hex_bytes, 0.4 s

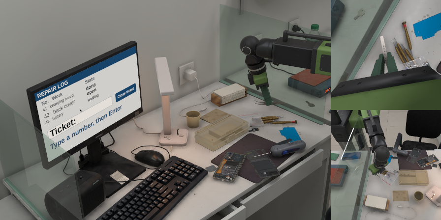R 353 952 1719, 32 95 5, -8 8 -99, 11. Camera 1010, -3 49 87, 100 5 0

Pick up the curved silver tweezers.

6E9962729A118038B0ECE
